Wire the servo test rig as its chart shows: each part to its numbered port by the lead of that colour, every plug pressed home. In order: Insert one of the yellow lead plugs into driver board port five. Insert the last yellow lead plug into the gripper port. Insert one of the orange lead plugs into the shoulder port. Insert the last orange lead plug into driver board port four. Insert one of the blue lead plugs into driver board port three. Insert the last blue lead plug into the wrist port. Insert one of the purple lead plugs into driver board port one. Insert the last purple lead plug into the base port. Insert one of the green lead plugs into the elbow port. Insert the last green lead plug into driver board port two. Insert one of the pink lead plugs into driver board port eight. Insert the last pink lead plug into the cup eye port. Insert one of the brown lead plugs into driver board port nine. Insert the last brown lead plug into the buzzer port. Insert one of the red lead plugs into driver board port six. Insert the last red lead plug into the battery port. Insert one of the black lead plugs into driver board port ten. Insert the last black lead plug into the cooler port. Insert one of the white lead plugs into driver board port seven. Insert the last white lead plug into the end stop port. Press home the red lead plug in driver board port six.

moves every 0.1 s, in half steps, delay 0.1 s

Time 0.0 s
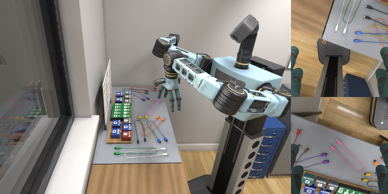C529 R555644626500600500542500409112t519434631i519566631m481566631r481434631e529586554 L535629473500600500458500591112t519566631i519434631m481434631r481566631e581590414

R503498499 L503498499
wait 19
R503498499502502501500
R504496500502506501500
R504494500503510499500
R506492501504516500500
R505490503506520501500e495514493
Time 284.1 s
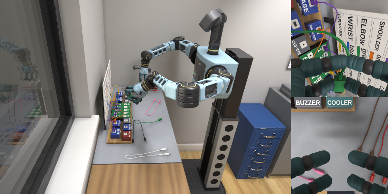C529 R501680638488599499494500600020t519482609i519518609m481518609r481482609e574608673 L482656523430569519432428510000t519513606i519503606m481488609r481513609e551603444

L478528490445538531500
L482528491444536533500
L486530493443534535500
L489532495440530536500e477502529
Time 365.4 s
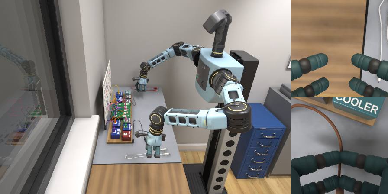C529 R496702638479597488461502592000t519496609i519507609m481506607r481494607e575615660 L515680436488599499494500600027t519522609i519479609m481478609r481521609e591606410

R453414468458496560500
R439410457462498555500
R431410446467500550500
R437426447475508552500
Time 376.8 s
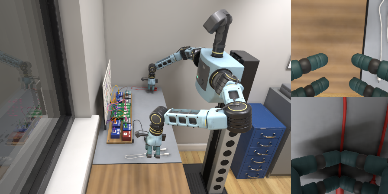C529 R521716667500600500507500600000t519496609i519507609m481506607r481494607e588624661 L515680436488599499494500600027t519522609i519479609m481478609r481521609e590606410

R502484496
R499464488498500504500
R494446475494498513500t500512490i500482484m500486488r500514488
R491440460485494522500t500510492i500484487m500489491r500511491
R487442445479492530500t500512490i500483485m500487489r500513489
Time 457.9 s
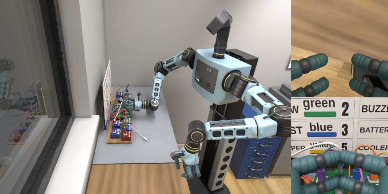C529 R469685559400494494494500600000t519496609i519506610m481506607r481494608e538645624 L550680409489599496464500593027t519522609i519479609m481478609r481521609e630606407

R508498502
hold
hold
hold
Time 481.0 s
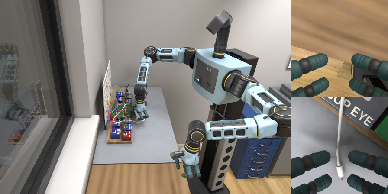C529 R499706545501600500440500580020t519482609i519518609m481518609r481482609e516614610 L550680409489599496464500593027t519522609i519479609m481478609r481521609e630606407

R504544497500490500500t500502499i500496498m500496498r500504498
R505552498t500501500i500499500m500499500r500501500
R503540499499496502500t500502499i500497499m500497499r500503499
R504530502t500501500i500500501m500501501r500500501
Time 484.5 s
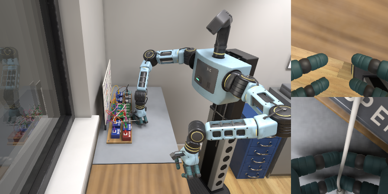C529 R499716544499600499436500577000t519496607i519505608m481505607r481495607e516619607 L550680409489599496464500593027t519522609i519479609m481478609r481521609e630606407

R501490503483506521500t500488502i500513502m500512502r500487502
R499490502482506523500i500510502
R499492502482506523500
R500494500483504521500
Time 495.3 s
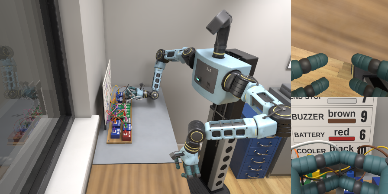C529 R470685601401487494494500600000t519496609i519506609m481506607r481494608e541625639 L549680409489599496464500593027t519522609i519479609m481478609r481521609e630606407

hold
hold
hold
hold
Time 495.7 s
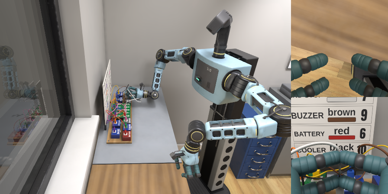C529 R470685601401488494494500600000t519496609i519506609m481506608r481494608e541625639 L550680409489599496464500593027t519522609i519479609m481478609r481521609e630606407

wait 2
R500504500497500501500
R500510500496500500500
R500514500
R502514501
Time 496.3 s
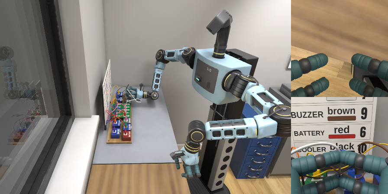C529 R470686601401488494494502600000t519496609i519506609m481506608r481494608e540626638 L550680409489599496464500593027t519522609i519479609m481478609r481521609e630606407

R504514502
R504512500
hold
hold
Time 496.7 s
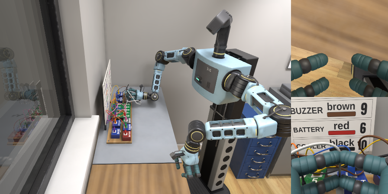C529 R470688601401488494494502600000t519496609i519506609m481506608r481494608e540627637 L550680409489599496464500593027t519522609i519479609m481478609r481521609e630606407

hold
R504506502
R505510503
R506514501
R504514500
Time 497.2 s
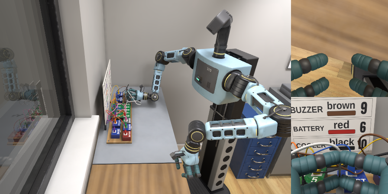C529 R470689601401488494494502600000t519496609i519506609m481506608r481494608e539628637 L550680409489599496464500593027t519522609i519479609m481478609r481521609e630606407

R504516500
R504518502
R501522503
R501524503
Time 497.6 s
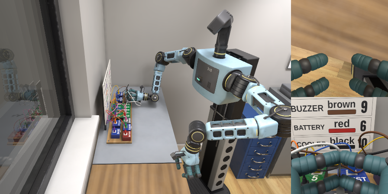C529 R471689601401487494494502600000t519496609i519506609m481506608r481494608e539629636 L550680409489599496464500593027t519522609i519479609m481478609r481521609e630606407

R501526503m500483483
R501526503
R501526503
hold
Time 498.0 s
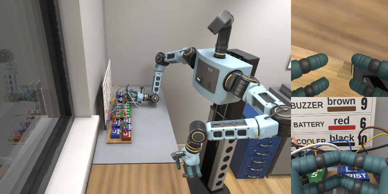C529 R471691601401487494494502600000t519496609i519506609m481506609r481494608e539630635 L550680409488599496464500593027t519522609i519479609m481478609r481521609e630606407

hold
hold
R499512502t500512489i500482482m500483483r500516484
R499508502t500504493i500490489m500491489r500509490
R499504502t500490499i500506497m500506497r500494498
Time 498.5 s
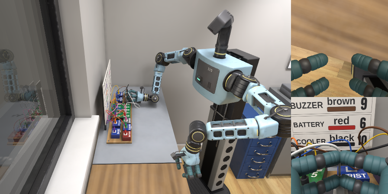C529 R471691601401488494494502600000t519496609i519506609m481506609r481494608e539630635 L550680409488599496464500593027t519522609i519479609m481478609r481521609e630606407

R502500501t500486500i500516500m500516500r500484500
R514498503t500482502i500518502m500518502r500482502
R530494503m500517502
R553490506t500494501i500506501m500507501r500494501
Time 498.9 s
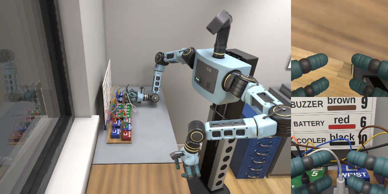C529 R472691601401489494494502600023t519480609i519519609m481520609r481480608e539629636 L549680409489599496464500593027t519522609i519479609m481478609r481521609e630606407

R573488505m500501500
R588486507
R592482507501500498500
R586470506502500483500
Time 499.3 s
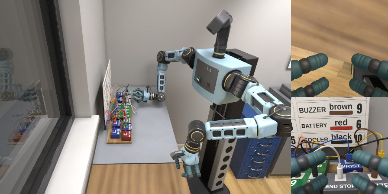C529 R485689602401489494494502600030t519477609i519523609m481524609r481477609e542628639 L550680409489599496464500593027t519522609i519479609m481478609r481521609e630606407

R572462504503500462500
R549468504505500444500
R530482501506500436500
R516494499506498443500
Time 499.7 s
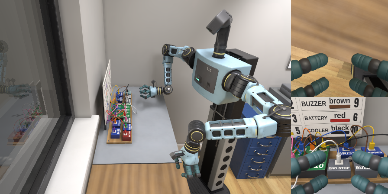C529 R496685603401514495495501600030t519477609i519523609m481523609r481477609e552616647 L550680409489599496464500593027t519522609i519479609m481478609r481521609e630606407

R508498497503496453500
R504500497501496471500
hold
hold
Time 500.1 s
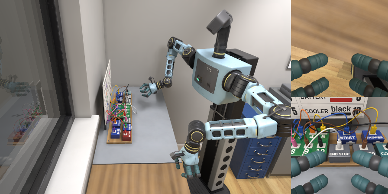C529 R498685602408539495494500600030t519477609i519523609m481523609r481477609e562605652 L550680409489599496464500593027t519522609i519479609m481478609r481521609e630606407

hold
R507498481501494498500
R511496459501488498500
R517494428500480496500
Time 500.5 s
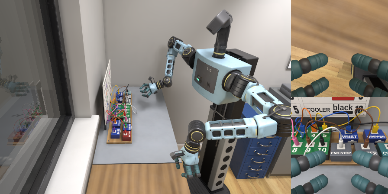C529 R498685601409540493492500600030t519477609i519523609m481523609r481477609e562604652 L550680409489599496464500593027t519522609i519479609m481478609r481521609e630606407

R522492404501474494500
R522490386501472494500
R519488378502472492500
R512490375502478492500
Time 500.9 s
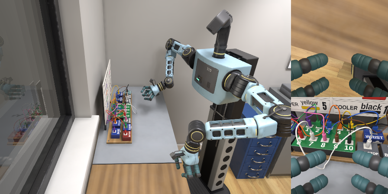C529 R502684583412544480477499597030t519477609i519523609m481523609r481477609e558607651 L550680409489599496464500593027t519522609i519479609m481478609r481521609e630606407

R506490374502484492500
R499490375502492492500
R493488377502498492500e407572426
R488488383501504494500e406570410
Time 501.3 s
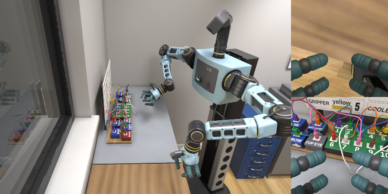C529 R502682560417548473469499595030t519477609i519523609m481523609r481477609e546619644 L550680409489599496464500593027t519522609i519479609m481478609r481521609e630606407

R485488393501506494500e414558403
R486490413501508494500
R490492437
R497496465499504497500
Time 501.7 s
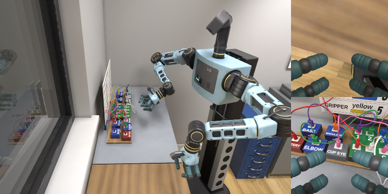C529 R499680542418552477473500596030t519477609i519523609m481523609r481477609e531630628 L550680409489599496464500593027t519522609i519479609m481478609r481521609e630606407

R500498487
hold
R501498503500500500500
hold
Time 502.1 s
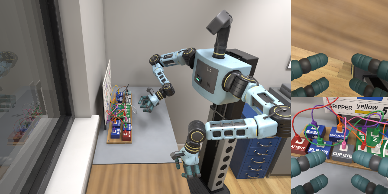C529 R499680539418552478474500597030t519477609i519523609m481523609r481477609e528632623 L550680409489599496464500593027t519522609i519479609m481478609r481521609e630606407

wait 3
R501500503
hold
hold
R497500507498500508500t500505500i500495500m500495500r500505500
R490500515494500517500
R482502523490500531500
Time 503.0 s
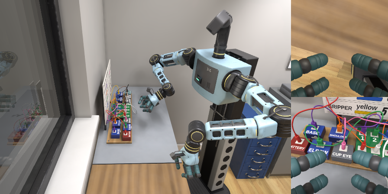C529 R498680539417551478474500597028t519478609i519522609m481523609r481477609e528632623 L550680409489599496464500593027t519522609i519479609m481478609r481521609e630606407

R473502529487500536500t500503498i500495498m500495498r500505498
R453506537490508531500t500501500i500499500m500499500r500501500
R433510543495516520500
R416516539501526503500
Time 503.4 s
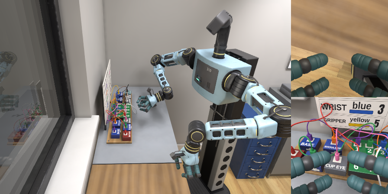C529 R492680545408532477476502597018t519482609i519517608m481517608r481483608e531633627 L550680409489599496464500593027t519522609i519479609m481478609r481521609e630606407

R412522531504530491500
R427530518504524491500i500501500
R446532507502516496500
R472524502
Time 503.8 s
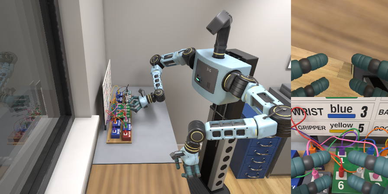C529 R478684550407534491490500600019t519482609i519517609m481518609r481482609e529633624 L550680409489599496464500593027t519522609i519479609m481478609r481521609e630606407

hold
hold
R502500501
hold
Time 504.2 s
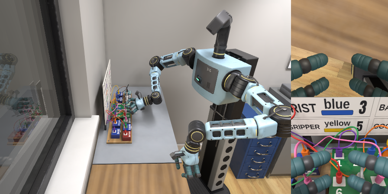C529 R474687550406534494494500600020t519482609i519518609m481518609r481482609e528635622 L550680409489599496464500593027t519522609i519479609m481478609r481521609e630606407

R499502502
R491510500
R486520497
R479522497
R480516499
